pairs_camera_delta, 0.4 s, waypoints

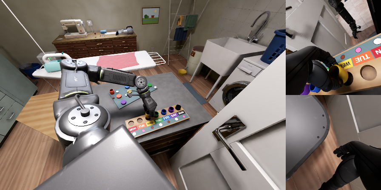R 168 894 543, -31 88 37, 67 -8 74, 81, tips 13 -10 103, 18 89 104, 3 90 105, -11 90 102, -24 88 86. L 33 112 580, -1 69 73, -62 -57 53, 27, tips 12 -19 104, 20 -58 105, 5 -59 105, -8 -34 48, -18 -34 43. Base. Head 48 47. Camera 1363, 0 -68 -73

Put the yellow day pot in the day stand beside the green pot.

R: position x=+0 y=+0 z=+0 thumb thumb_x=+0 thumb_y=+0 thumb_z=+0 index index_x=+0 index_y=+0 index_z=+0 ring ring_x=+0 ring_y=+0 ring_z=+0 | L: position x=+0 y=+22 z=+23 rotation rx=+0.0 ry=+0.0 rz=-0.1 grip=-15 thumb thumb_x=+1 thumb_y=-18 thumb_z=-5 index index_x=-1 index_y=+9 index_z=-2 middle middle_x=+0 middle_y=+9 middle_z=-3 ring ring_x=+0 ring_y=+0 ring_z=+0 little little_x=+0 little_y=+0 little_z=+0 | base forward=+0 left=+0 turn_left=+0.0
